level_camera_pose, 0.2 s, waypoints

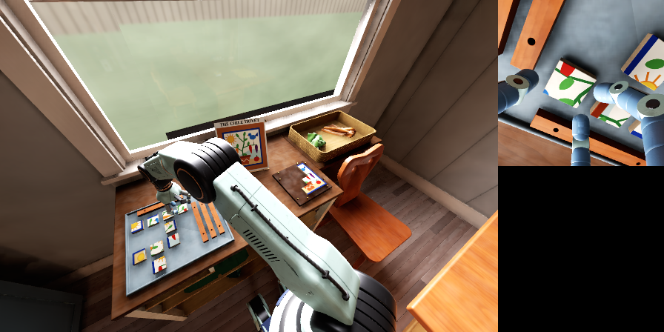R -327 669 392, 0 100 0, -88 0 -47, 49, tips 0 -52 147, 20 11 147, -19 11 147. Base. Camera 717, 0 72 69, 100 0 0
R418667348500600500412500453049t500500500i500500500m500500500 B500500500

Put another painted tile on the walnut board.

R417667347500600500412500453049t500499500i500499499
